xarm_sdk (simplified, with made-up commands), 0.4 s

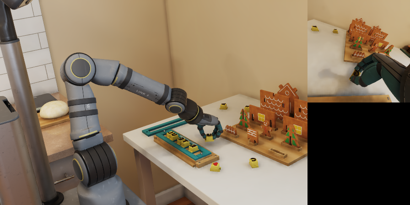R 485 40 35, 17 33 -93, 89 -46 0, 18, tips 13 24 104, 17 54 105, 4 55 106. Base. Camera -222 -930 618, 44 83 -35, 86 -50 -12
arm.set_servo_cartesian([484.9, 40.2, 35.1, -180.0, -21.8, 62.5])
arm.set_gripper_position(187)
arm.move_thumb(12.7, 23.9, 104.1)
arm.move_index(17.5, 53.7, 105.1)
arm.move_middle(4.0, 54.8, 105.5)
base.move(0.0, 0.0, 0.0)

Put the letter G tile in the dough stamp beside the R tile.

arm.set_servo_cartesian([413.8, -2.9, 83.7, -179.8, -21.7, 84.7])
arm.set_gripper_position(26)
arm.move_thumb(13.6, 41.8, 98.1)
arm.move_index(17.6, 42.6, 101.0)
arm.move_middle(4.1, 46.7, 102.5)
